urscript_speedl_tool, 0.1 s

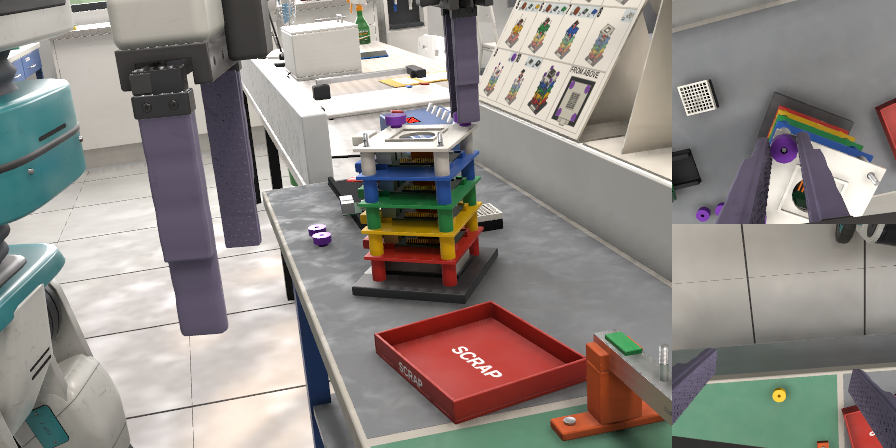R -87 171 476, 0 100 0, 4 0 100, 128. L 131 185 964, 0 100 0, 9 0 -100, 25. Base. Camera 379, -3 30 95, 99 11 0

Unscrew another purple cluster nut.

speedl(in_tool([0.000, 0.000, 0.000, 0.00, 0.00, 0.00]), a=5) # right
rq_move(0) # right
speedl(in_tool([0.000, 0.000, 0.000, 0.01, 0.00, -1.13]), a=5) # left
rq_move(214) # left
set_base([0.000, 0.000, 0.00])
